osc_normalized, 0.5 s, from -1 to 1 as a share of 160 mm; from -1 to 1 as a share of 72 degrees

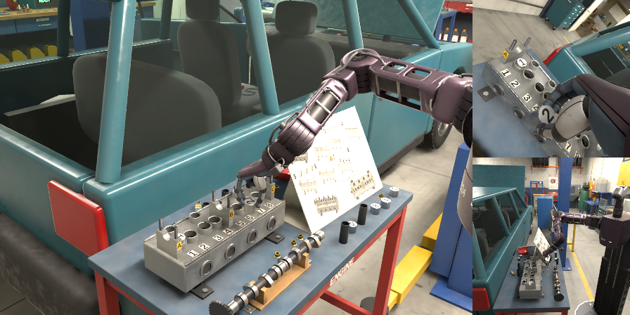R 516 -214 1016, 0 0 -100, 95 -32 0, 23, tips 13 20 105, 20 56 106, 5 55 105, -9 36 47, -18 35 43. Base. Camera 403 729 1559, 14 -90 -41, -99 -16 2

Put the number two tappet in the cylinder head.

[0.617, 0.071, -0.206, 0.003, -0.003, -0.114, 0.79, 0.000, 0.000, 0.000, 0.000, 0.000, 0.000, 0.001, 0.009, 0.001, 0.000, 0.000, 0.000, 0.000, 0.000, 0.000, 0.000, 0.000, 0.000]
